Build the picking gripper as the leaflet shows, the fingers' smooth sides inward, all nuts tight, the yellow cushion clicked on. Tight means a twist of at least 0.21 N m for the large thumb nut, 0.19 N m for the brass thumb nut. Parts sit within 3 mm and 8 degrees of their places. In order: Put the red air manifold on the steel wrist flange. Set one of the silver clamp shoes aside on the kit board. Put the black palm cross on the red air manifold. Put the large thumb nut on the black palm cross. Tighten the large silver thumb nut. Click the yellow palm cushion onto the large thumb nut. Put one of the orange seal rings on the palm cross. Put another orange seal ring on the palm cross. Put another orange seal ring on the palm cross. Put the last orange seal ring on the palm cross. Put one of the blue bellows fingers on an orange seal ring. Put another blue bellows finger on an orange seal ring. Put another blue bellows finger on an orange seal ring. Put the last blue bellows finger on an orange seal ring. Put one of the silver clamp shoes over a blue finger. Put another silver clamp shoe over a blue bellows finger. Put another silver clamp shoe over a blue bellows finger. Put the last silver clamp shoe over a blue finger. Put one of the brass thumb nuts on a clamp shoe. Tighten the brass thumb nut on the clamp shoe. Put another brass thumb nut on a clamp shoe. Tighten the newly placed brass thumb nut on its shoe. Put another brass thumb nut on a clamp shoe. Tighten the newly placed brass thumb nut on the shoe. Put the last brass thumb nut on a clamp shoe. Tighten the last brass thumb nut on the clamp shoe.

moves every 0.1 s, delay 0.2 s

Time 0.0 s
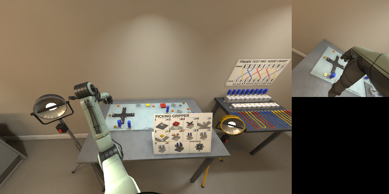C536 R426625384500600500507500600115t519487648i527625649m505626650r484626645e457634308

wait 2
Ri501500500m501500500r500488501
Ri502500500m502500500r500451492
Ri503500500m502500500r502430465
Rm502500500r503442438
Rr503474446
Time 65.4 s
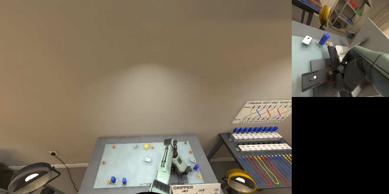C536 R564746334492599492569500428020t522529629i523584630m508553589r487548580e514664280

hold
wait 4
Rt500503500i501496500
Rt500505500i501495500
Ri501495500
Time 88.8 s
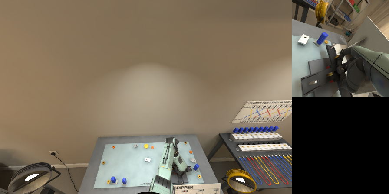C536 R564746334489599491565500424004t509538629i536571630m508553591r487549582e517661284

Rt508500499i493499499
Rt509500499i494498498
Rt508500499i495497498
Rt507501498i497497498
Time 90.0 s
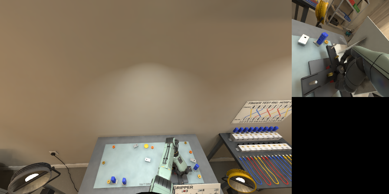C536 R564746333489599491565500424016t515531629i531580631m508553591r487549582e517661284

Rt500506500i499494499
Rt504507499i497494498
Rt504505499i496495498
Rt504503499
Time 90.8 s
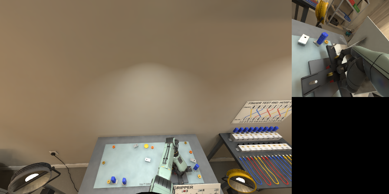C536 R564746333489599491565500424005t510538629i535571630m508553591r487549582e517661284

Rt508500499i493499499
Rt508500499i494498499
Rt507501498i495497498
Rt505501499
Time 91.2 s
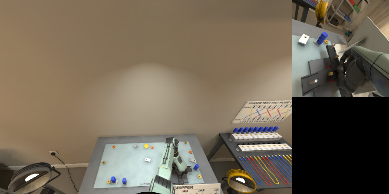C536 R564746334490599491565500424009t517536629i528576631m508553591r487549582e517661283

Rt503499499i499499498
Rt501496499i500503499
Rt501495500i500504500
hold
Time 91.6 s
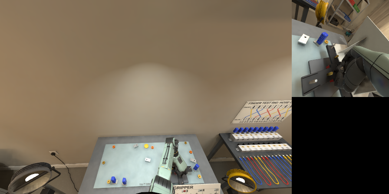C536 R564746333489599491566500424012t522534629i523577630m508553591r487549582e517662283

hold
hold
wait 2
Ri500502500m500499499r500499499
Ri499502500m499499498r500499497
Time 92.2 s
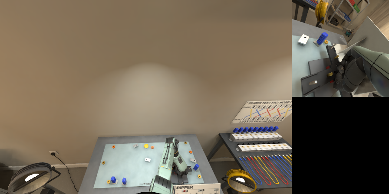C536 R564746334489599491565500424018t523530629i523581631m508553591r487549582e517661284

hold
Rt500499500i500502500m500500499
R500501500i500502500
R500502500
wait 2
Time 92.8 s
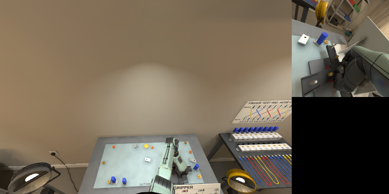C536 R564746334489599491565500424020t522529629i523584631m508552589r487548579e517661284

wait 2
Rt500503500i500497500
Rt500505500i501495500
Ri501495500
Ri501495500
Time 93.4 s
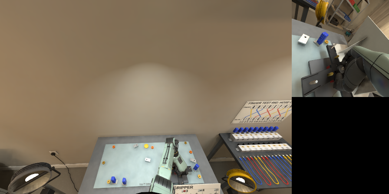C536 R564746334489599491565500424018t523530629i523583631m508552589r487548579e517661284

Rt500497500i500495500
Ri500495500
Rt500499500i500499500
Rt500503499i500498498m500500498r500500498
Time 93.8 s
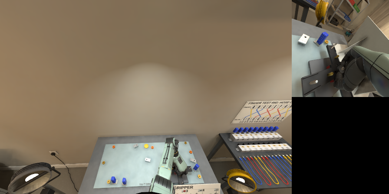C536 R564746334489599491565500424014t522532629i524577631m508552589r487548579e517661284

Rm500499496r500500496
Rt500503499i500497499
Rm500500496r500500496
Rm500500496r500500497
Ri501496499r500501497
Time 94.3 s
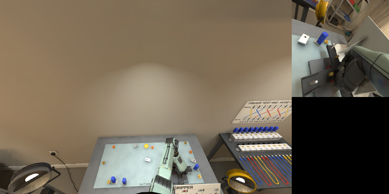C536 R564747333489599491565500424011t523534628i523576630m508552586r487548576e517661284

Rm500501497r500501498
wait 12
Rt500502499i500498499m500500501r500500501
Rt500499500i500503500m500500503r500500502
Rt500497500i501505500m500500504r500500503
Rt495498500i505503500r500500503
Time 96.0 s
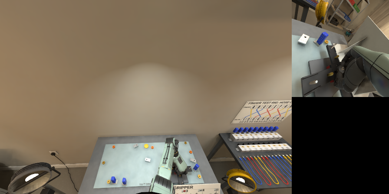C536 R564746334489599491565500424011t523534629i524576631m508553581r487549572e517661284

Rt489500500i510499500m500500503r500500503
Rt486503500i513495500
Rt488504500i510495500m500500502r500500502
Rt495505500i504495500
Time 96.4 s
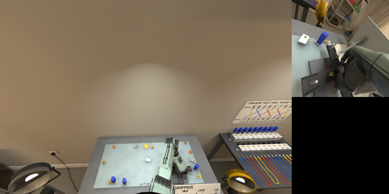C536 R564746334489599491565500424015t517532629i529579631m508553585r487549576e517661284

Rt501506499i499494499m500501502r500500502
Rt504507499i496493499
Rt505505500
Rt504503500i497497499
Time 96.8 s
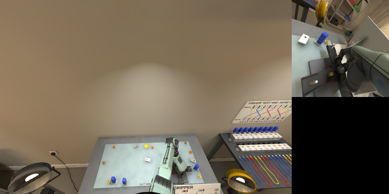C536 R564746334489599491565500424006t507537628i538572631m508553587r487549578e517661284

Rt505502499i497498499m500500501
Rt506501498i495499498r500500501
Rt508500498i494500498
Rt509500498i493499498
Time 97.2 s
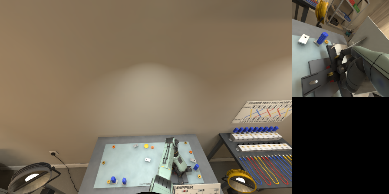C536 R564746334489599491565500424005t509539629i536571631m508554589r487549579e517661284

Rt510500499i493498498
Rt509501499i494497498
Rt507502499
Rt504498500i498499500
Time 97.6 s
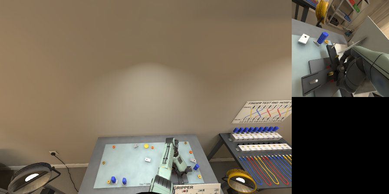C536 R564746334489599491565500424009t517536628i528576631m508554589r487549580e517661284

Rt503497500i499502500
Rt502496499i499504499
Rt499497499i502503499
Rt492499500i508501500
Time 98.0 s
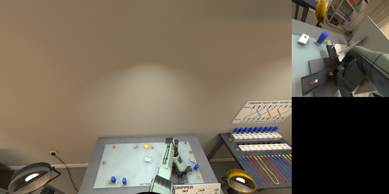C536 R564746334489599491565500424013t523534629i523577632m508554589r487549580e517661284

Rt485502500i513496500
Rt484505500i513494500
Rt490505500i507494500
Rt498506500i501494499
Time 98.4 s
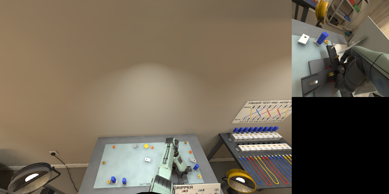C536 R564746334489599491565500424016t516532628i532579631m508554589r487549580e517661284

Rt503506500i497494499
Rt505506499i497494499
Ri497497499
Rt505502499i497498499
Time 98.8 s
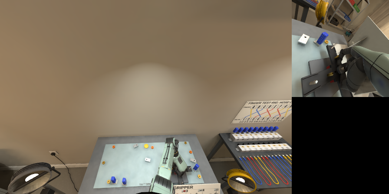C536 R564746334489599491565500424005t507538629i537571630m508554589r487549580e517661284

Rt506501499i496499499
Rt508500499i495499499
Rt509500499i494499499
Rt510500498i493499498
